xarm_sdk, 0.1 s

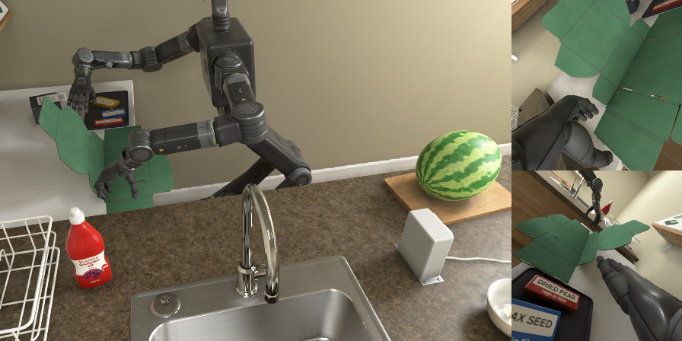R 547 -85 904, 3 24 -97, 9 97 24, 30, tips 55 104 74, 27 144 97, 4 154 102, -18 145 97, -40 123 86. L 417 482 909, -1 1 -100, -89 46 1, 72, tips 15 -3 124, 21 -90 125, 4 -90 125, -12 -91 121, -27 -92 108. Base. Camera 275 1569 1740, -20 -78 -59, -97 24 2
right.set_servo_cartesian([546.6, -85.2, 904.1, 165.9, 0.5, 174.7])
right.set_gripper_position(264)
right.move_thumb(55.4, 103.8, 74.0)
right.move_index(26.7, 143.7, 96.8)
right.move_middle(4.4, 153.6, 101.6)
right.move_ring(-17.5, 145.3, 97.2)
right.move_little(-39.9, 122.8, 85.5)
left.set_servo_cartesian([417.2, 482.1, 908.9, 179.4, 0.1, -117.2])
left.set_gripper_position(637)
left.move_thumb(15.2, -3.2, 124.3)
left.move_index(21.4, -90.1, 125.3)
left.move_middle(3.9, -90.2, 125.1)
left.move_ring(-12.4, -91.0, 121.1)
left.move_little(-27.4, -92.0, 107.9)
base.move(0.0, 0.0, 0.0)

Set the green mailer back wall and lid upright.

right.set_servo_cartesian([550.0, -84.7, 901.6, 166.0, 0.3, 174.7])
right.set_gripper_position(262)
right.move_thumb(54.8, 103.9, 74.2)
right.move_index(26.6, 143.9, 96.6)
right.move_middle(4.5, 153.7, 101.5)
right.move_little(-39.9, 122.7, 85.6)
left.set_servo_cartesian([421.7, 481.5, 906.3, 179.2, 0.0, -117.2])
left.set_gripper_position(642)
left.move_thumb(15.3, -3.3, 124.3)
left.move_index(21.3, -90.3, 125.3)
left.move_middle(3.9, -90.3, 125.1)
left.move_ring(-12.4, -91.2, 121.1)
left.move_little(-27.3, -92.2, 107.8)
base.move(-0.9, 0.0, 0.0)
